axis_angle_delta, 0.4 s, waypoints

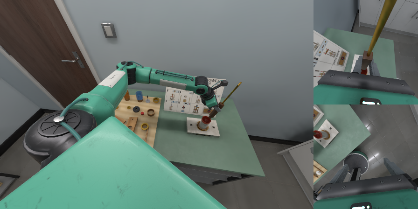R 487 -312 1148, 0 0 -100, 0 -100 0, 110. L 650 14 981, 34 -60 -72, -87 -50 0, 21. Base. Head 38 49. Camera 117 47 1472, 51 41 -76, 62 -78 0

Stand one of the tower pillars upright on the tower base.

right position: 0.0 0.0 0.0
left position: 2.5 -4.2 -5.2; rotation: -0.85 -0.53 -0.02 5.4; gripper: 1.2
base: 0.0 0.0 0.0
